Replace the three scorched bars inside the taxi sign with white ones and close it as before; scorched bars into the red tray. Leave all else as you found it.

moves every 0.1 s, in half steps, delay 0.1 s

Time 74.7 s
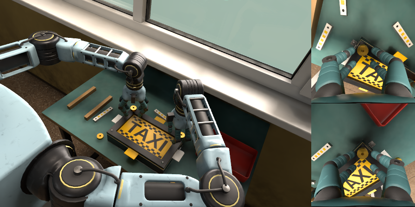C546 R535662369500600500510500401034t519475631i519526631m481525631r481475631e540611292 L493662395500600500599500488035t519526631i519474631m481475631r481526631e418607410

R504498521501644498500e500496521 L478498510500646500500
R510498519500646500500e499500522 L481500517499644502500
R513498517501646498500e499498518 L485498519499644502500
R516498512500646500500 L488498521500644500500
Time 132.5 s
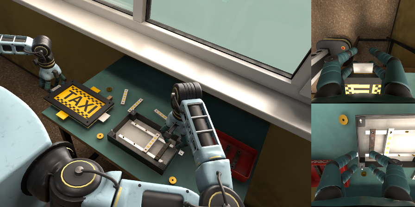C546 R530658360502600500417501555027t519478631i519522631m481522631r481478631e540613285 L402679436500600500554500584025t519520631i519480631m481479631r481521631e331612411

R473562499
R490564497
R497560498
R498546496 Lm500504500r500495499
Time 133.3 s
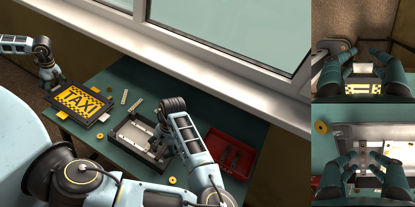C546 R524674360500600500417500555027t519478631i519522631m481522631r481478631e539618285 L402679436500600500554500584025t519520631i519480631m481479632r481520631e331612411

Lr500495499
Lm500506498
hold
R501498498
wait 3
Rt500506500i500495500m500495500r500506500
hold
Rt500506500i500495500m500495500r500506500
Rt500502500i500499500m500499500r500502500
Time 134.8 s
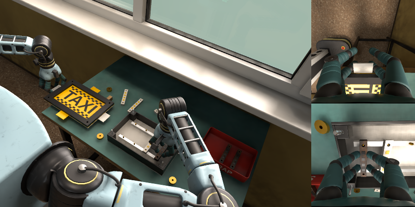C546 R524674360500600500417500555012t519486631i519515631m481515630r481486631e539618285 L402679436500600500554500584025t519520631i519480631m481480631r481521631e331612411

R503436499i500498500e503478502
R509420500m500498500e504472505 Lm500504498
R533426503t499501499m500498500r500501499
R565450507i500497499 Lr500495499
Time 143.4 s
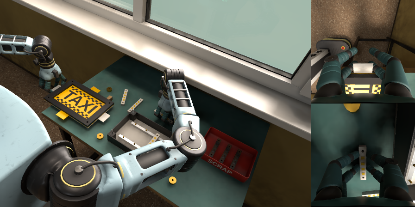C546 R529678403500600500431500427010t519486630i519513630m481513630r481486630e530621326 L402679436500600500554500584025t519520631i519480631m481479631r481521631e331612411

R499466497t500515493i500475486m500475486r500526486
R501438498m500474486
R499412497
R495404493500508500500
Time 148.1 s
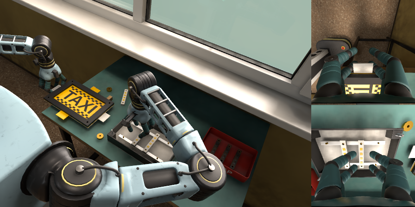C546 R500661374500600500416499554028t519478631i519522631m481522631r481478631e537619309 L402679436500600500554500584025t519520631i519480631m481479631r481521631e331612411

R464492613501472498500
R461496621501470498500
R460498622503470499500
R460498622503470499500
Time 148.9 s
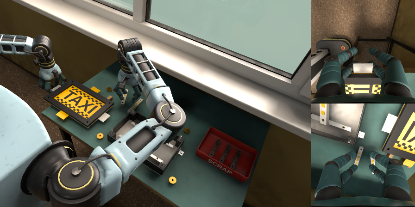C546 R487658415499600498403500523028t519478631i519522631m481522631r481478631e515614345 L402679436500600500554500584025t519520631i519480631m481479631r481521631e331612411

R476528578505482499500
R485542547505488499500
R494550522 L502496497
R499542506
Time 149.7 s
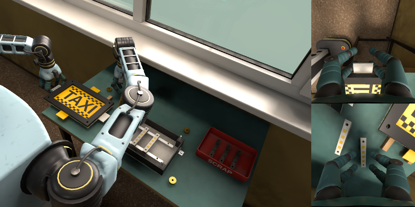C546 R482668432500600500400500509028t519478631i519522631m481522631r481478631e496614356 L402679436500600500554500584025t519520631i519480631m481479631r481521631e331612411

hold
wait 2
R501498494
hold
hold
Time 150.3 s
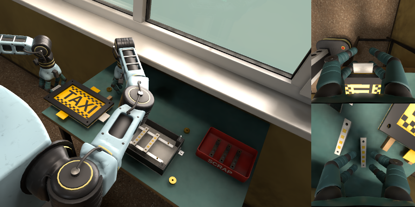C546 R482668431500600501400500509028t519478631i519522631m481522631r481478631e496614356 L402679436500600500554500584025t519520631i519480631m481479631r481521631e331612411

hold
Lm500504499
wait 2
R499514497
R499530497500502500500
R499540497
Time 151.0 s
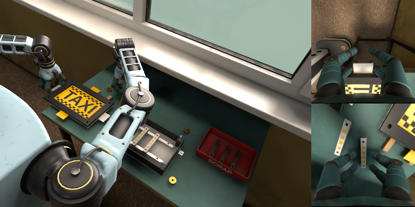C546 R482670431500600500400500509028t519478631i519522631m481522631r481478631e496614355 L402679436500600500554500584025t519520631i519480631m481479631r481521631e331612411

R498540499
R499536497500500500500
R499530497
R500518496
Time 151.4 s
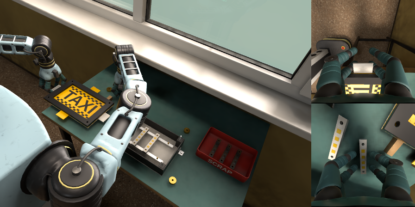C546 R482677432500600500400500510028t519478631i519522631m481522631r481478631e494617356 L402679436500600500554500584025t519520631i519480631m481479631r481521631e331612411

Lr500497498
hold
hold
Rt500505500i500496500m500496500r500504500 Lr500496499
hold
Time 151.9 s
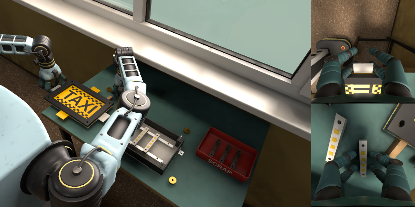C546 R482678432500600500400500510028t519478631i519522631m481522631r481478631e494618356 L402679436500600500554500584025t519520631i519480631m481480631r481521630e331612411

Rt500505500m500496500r500504500
Rt500505500i500496500m500496500r500504500 Lm500504500r500496500
Rm500496500r500504500
Ri500496500
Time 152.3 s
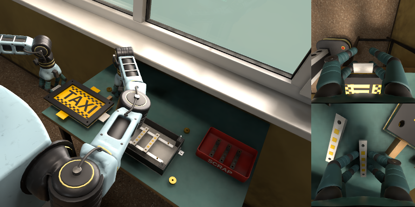C546 R482678432500600500400500510018t519484631i519518631m481518631r481483631e494618356 L402679436500600500554500584025t519520631i519480631m481480631r481521631e331612411

Rt500507497i500489496m500489496r500511496 Lm500504499
Rt500515493i500477489m500477489r500523489
R500486496t500519491i500472485m500472485r500528485 Lr500495499
R500462496t500517492i500475487m500475487r500525487
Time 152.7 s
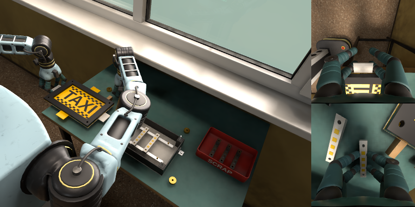C546 R482678432500600500400500510010t519487630i519514630m481514630r481487630e494618356 L402679436500600500554500584025t519520631i519480631m481479632r481521631e331612411

R500434496
R500410496r500524487 Lm500504498
R502406488500504500500t500515493i500476488m500476488
R505422471500508500500i500477488m500477488r500523488
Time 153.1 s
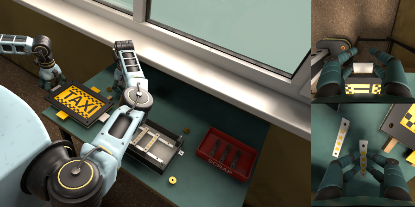C546 R482669432500600500400500510010t519488630i519514630m481513630r481487630e496614356 L402679436500600500554500584025t519520631i519480631m481479631r481521631e331612411

R510450441500516500500
R518476411499524502500
R522492388497530501500
R525498376497532501500
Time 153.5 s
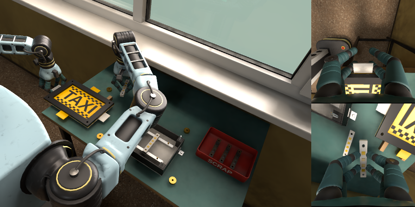C546 R483658424500600501402500518010t519488630i519514630m481513630r481487630e507612350 L402679436500600500554500584025t519520631i519480631m481479631r481521631e331612411

R524500373497534501500
R524500373497534501500
R523502375496534502500
R524502378496534502500
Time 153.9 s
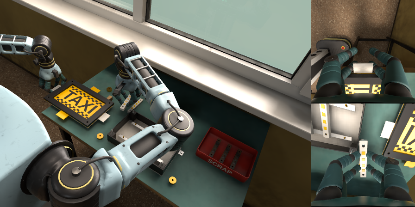C546 R487658403501600502407500537010t519488630i519514630m481513630r481487630e524616336 L402679436500600500554500584025t519520631i519480631m481479631r481521631e331612411

R519512394496528502500 Lr500495498
R513528420497522501500
R508544449
R505548475497508501500
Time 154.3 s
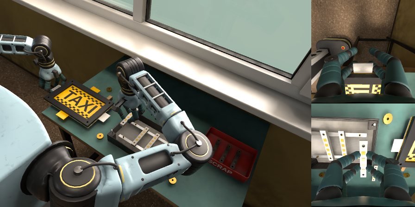C546 R491660384500600501415499553010t519488630i519514630m481513630r481487630e533619321 L402679436500600500554500584025t519520631i519480631m481479631r481520631e331612411

R502540488 Lr500496499
R500526496
hold
R499504497 Lm500505499
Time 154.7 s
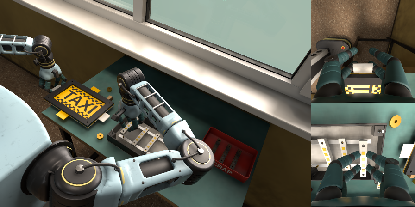C546 R491667381500600500417500556010t519488630i519514630m481513630r481487630e533622318 L402679436500600500554500584025t519520631i519480631m481479631r481520631e331612411

hold
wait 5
R500500500 Lr500497499
Lm500505500r500497500
hold
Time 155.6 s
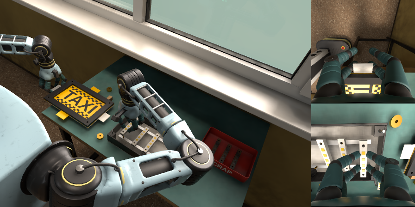C546 R491668381500600500417500556010t519488630i519514630m481513630r481487630e533622318 L402679436500600500554500584025t519520631i519480631m481479631r481520631e331612411

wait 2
R500512496500498500500 Lr500495499
R501526494500496500500 Lm500504498
R501528494500496500500
R500522496
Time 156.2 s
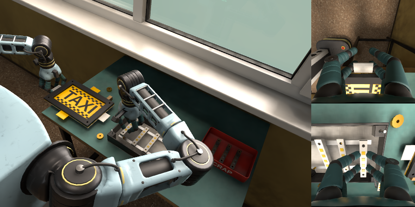C546 R491670381500600500416500555010t519488630i519514630m481513630r481487630e533623318 L402679436500600500554500584025t519520631i519480631m481480632r481521632e331612411

R501514498
R501512498 Lr500495498
R499510497
Lr500495498
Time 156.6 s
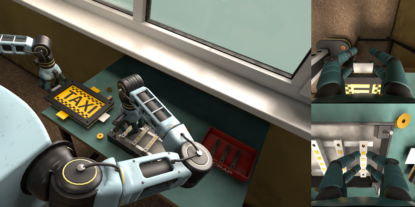C546 R491673381500600500416500554010t519488630i519514630m481513630r481487630e533624317 L402679436500600500554500584025t519520631i519480631m481480631r481521631e331612411

hold
hold
Rt500511496i500482492m500482492r500518492
Rt500504499i500494498m500494498r500506498
Rt500499500i500501500m500501500r500499500
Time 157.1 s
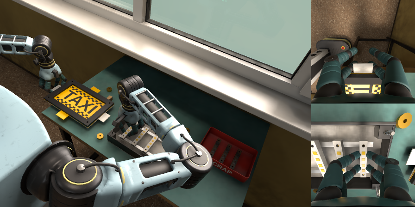C546 R491674381500600500416500554010t519488630i519514630m481513630r481487630e533625317 L402679436500600500554500584025t519520631i519480631m481480631r481520631e331612411

Rt500497500i500503500m500503500r500497500
Rt500495500i500505500m500505500r500495500
Rt500493500i500507500m500507500r500493500
Ri500505501m500505501
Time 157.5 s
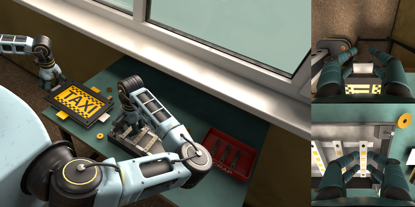C546 R491674381500600500416500554017t519484630i519517630m481517630r481484630e533625317 L402679436500600500554500584025t519520631i519480631m481480631r481520631e331612411

Lr500496499
R501494498t500499501
R501470498
R501444498r500500501
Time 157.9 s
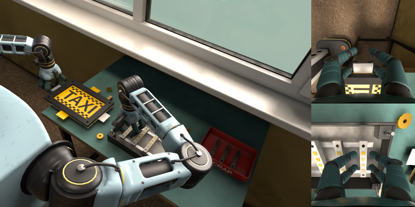C546 R491674381500600500416500554027t519479631i519522631m481522631r481478630e533625317 L402679436500600500554500584025t519520631i519480631m481480631r481520631e331612411

R501424507t500499500
R502420522
R507440552
R511466582
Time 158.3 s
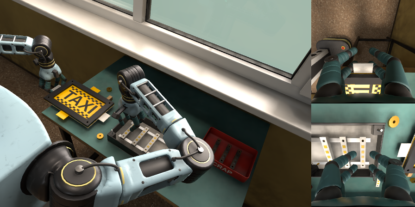C546 R491663383500600500416500554028t519478631i519522631m481522631r481478631e533620320 L402679436500600500554500584025t519520631i519480631m481480631r481520631e331612411

R512486608500502500500
R512494620
R513498623
R513502615 Lr500496499
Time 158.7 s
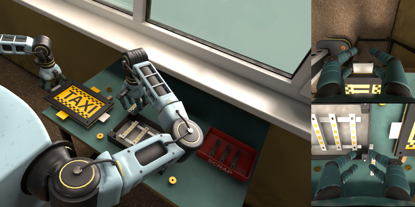C546 R493658400499600499416500555028t519477631i519522631m481522631r481478631e526617332 L402679436500600500554500584025t519520631i519480631m481480631r481520631e331612411

R509520593 Lm500503499r500496500
R507538564
R506550533
R505548512504502498500
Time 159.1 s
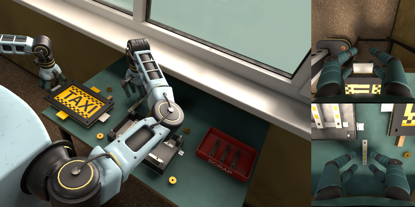C546 R495661417499600498416500555028t519477631i519522631m481522631r481478631e515615344 L402679436500600500554500584025t519520631i519480631m481479631r481521632e331612411

R502536501
R501520498
Lm500504498
Lr500496498
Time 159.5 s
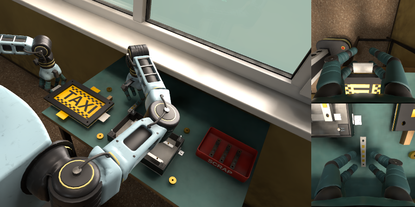C546 R495668419500600499417500555028t519477631i519522631m481522631r481478631e514617345 L402679436500600500554500584025t519520631i519480631m481479631r481521632e331612411

hold
Lm500505499
hold
R499502497
R498514496
R499530495
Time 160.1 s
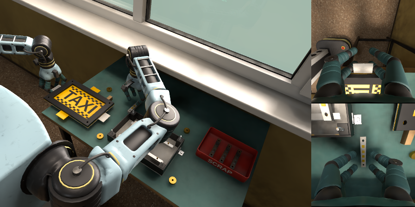C546 R495668419500600500417500555028t519477631i519522631m481522631r481478631e514618345 L402679436500600500554500584025t519520631i519480631m481480631r481520631e331612411

R499538495
R499538495502500501500 Lm500504500
R498534496
R499530497
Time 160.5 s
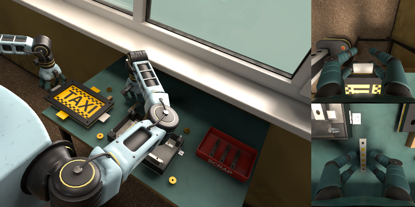C546 R495674419500600500417500555028t519477631i519522631m481522631r481478631e513620345 L402679436500600500554500584025t519520631i519480631m481479631r481520631e331612411

R501518498
hold
hold
hold
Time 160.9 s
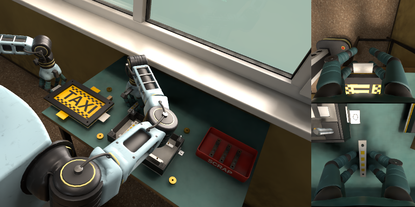C546 R495678419500600500417500555028t519477631i519522631m481522631r481478631e513622344 L402679436500600500554500584025t519520631i519480631m481479631r481521631e331612411

Rt500505500i500495500m500495500r500506500
Lr500496499
Rt500505500i500495500m500495500r500506500
R499500497m500498500r500502500
Rt500510496i500485494m500485494r500516494 Lm500504498r500496499
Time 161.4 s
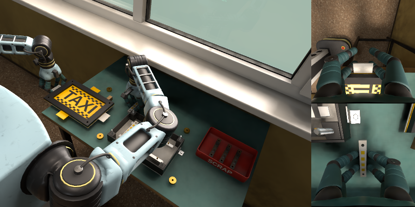C546 R495678419500600500417500555019t519482631i519518631m481517631r481483631e513622344 L402679436500600500554500584025t519520631i519480631m481479631r481521631e331612411

Rt500521490i500469483m500469483r500532482 Lr500496500
Rt500523488i500467480m500466479r500534478
Rt500520490i500469482m500468481r500532480 Lm500504499
R500484496t500521489i500468480m500467479r500533479
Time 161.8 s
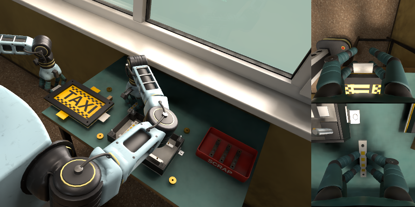C546 R495679419500600500417500555009t519487629i519513630m481513630r481487630e513622344 L402679436500600500554500584025t519520631i519480631m481479631r481521631e331612411

R502460497
R502432497 Lr500496499
R500406496
R505406487
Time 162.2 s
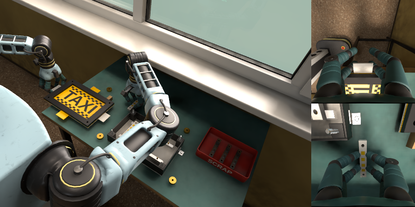C546 R495673419500600500417500555009t519487629i519513630m481513630r481488630e514620344 L402679436500600500554500584025t519520631i519480631m481479631r481521632e331612411

R514424467
R529454441 Lm500505499r500496498
R542478414
R551492393
